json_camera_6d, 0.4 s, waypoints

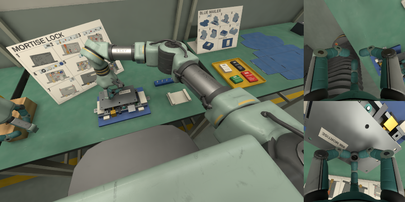R -203 -39 622, 3 58 82, -92 34 -21, 20, tips 0 -18 132, 16 10 132, -15 9 132. L -406 93 381, 0 57 82, -33 -78 54, 25, tips 0 21 132, 18 -10 133, -18 -10 133. Base. Camera 537, 0 -57 -82
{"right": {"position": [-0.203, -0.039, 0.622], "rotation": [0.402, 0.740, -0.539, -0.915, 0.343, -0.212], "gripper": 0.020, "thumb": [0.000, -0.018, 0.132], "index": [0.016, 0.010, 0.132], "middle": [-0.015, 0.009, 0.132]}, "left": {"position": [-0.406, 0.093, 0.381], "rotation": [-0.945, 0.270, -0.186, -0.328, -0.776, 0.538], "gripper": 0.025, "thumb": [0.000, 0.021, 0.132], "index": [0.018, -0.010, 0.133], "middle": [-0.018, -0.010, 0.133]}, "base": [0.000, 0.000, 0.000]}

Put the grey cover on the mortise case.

{"right": {"position": [-0.183, -0.026, 0.612], "rotation": [0.410, 0.737, -0.538, -0.912, 0.350, -0.215], "gripper": 0.006, "thumb": [0.000, -0.006, 0.123], "index": [-0.004, 0.000, 0.116], "middle": [0.003, 0.001, 0.120]}, "left": {"position": [-0.407, 0.093, 0.381], "rotation": [-0.945, 0.270, -0.187, -0.328, -0.776, 0.538], "gripper": 0.025, "thumb": [0.000, 0.021, 0.132], "index": [0.018, -0.010, 0.133], "middle": [-0.017, -0.009, 0.133]}, "base": [0.000, 0.000, 0.000]}
